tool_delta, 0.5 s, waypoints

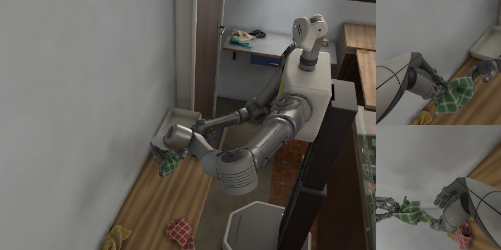R -38 1167 1089, -5 -38 -92, -93 36 -9, 36, tips 14 25 134, 25 76 135, 7 77 135, -11 77 131. L -86 1027 980, 7 99 8, 78 0 -62, 0, tips 17 -42 135, 26 -54 136, 6 -54 136, -12 -52 131. Base. Camera 1371, 1 66 75, 100 -1 0

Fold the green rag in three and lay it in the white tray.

R500500509t500501500i500500500m500500500r500500500 Lt503473489i495514494m499507496r500500500 B500500500
